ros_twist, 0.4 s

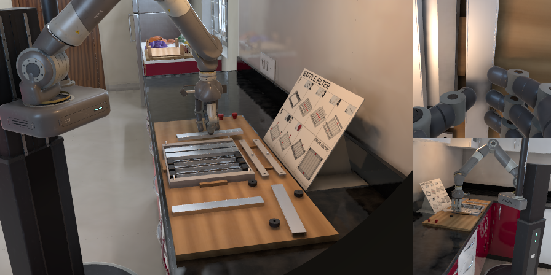R 379 416 76, 1 0 -100, -67 74 0, 10, tips 0 -19 176, 30 14 178, 0 14 178, -30 14 178. Base. Camera 1110 -828 586, -48 80 -36, 86 50 -3

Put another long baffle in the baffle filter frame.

twist: {linear: {x: 0.071, y: -0.156, z: 0.084}, angular: {x: -0.02, y: 0.04, z: -0.03}}
gripper: {position: 0.000}
thumb: {thumb_x: 0.000, thumb_y: 0.000, thumb_z: 0.000}
index: {index_x: 0.000, index_y: 0.000, index_z: 0.000}
middle: {middle_x: 0.000, middle_y: 0.000, middle_z: 0.000}
ring: {ring_x: 0.000, ring_y: 0.000, ring_z: 0.000}
cmd_vel: {linear: {x: 0.000, y: 0.000}, angular: {z: 0.000}}
